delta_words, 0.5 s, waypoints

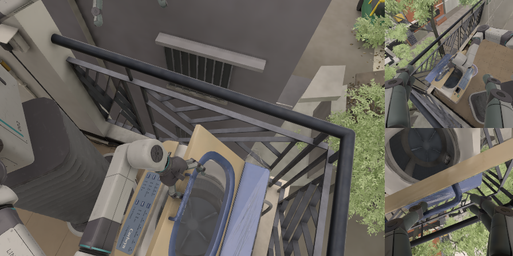R -5 865 216, 50 86 -12, 57 -23 79, 80, tips 0 -50 145, 12 47 146, -12 48 147. L -139 413 489, 27 61 -75, -96 16 -22, 126, tips 0 75 145, 12 -74 147, -12 -74 147. Camera 2001, 0 90 43, 100 0 0

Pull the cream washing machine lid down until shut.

R left 60 down 73 away 18 tipnear 4 cw 6 tipright 15 close 1t500501500i500500500m500501500 L right 0 tipaway 0
